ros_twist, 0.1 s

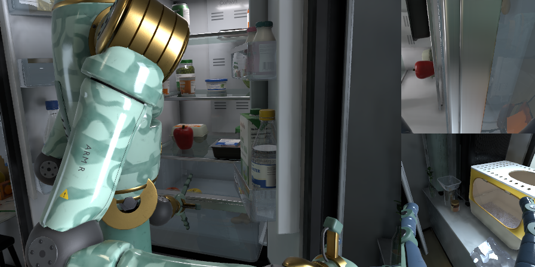R 262 -319 287, 99 15 -7, 16 -98 12, 83, tips 0 -50 96, 0 49 97. L 219 207 171, 73 64 -25, -19 -16 -97, 83, tips 0 73 80, 0 -71 82. Camera -85 -578 535, 39 90 -20, 91 -41 -4

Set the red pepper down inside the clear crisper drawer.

right_twist: {linear: {x: 0.000, y: 0.000, z: 0.000}, angular: {x: 0.00, y: 0.00, z: 0.00}}
right_gripper: {position: 0.083}
right_thumb: {thumb_x: 0.000, thumb_y: 0.000, thumb_z: 0.000}
right_index: {index_x: 0.000, index_y: 0.000, index_z: 0.000}
left_twist: {linear: {x: 0.002, y: -0.015, z: 0.019}, angular: {x: -0.35, y: 0.10, z: 0.00}}
left_gripper: {position: 0.083}
left_thumb: {thumb_x: 0.000, thumb_y: 0.000, thumb_z: 0.000}
left_index: {index_x: 0.000, index_y: 0.000, index_z: 0.000}
